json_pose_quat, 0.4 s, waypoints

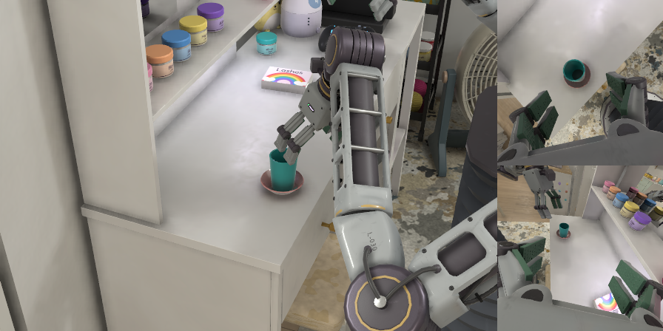R 516 -272 1041, 34 75 -56, 91 -41 -1, 112. L 495 64 917, 34 -22 -91, -56 -83 -1, 93. Camera 212 1074 1606, 30 -76 -58, -93 -36 -1
{"right": {"position": [0.516, -0.272, 1.041], "rotation": [0.256, -0.744, -0.478, -0.390], "gripper": 0.112}, "left": {"position": [0.495, 0.064, 0.917], "rotation": [0.058, 0.935, -0.285, 0.202], "gripper": 0.093}}

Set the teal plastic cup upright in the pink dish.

{"right": {"position": [0.517, -0.272, 1.040], "rotation": [0.256, -0.744, -0.479, -0.390]}, "left": {"position": [0.473, 0.075, 0.928], "rotation": [0.060, 0.935, -0.285, 0.202]}}
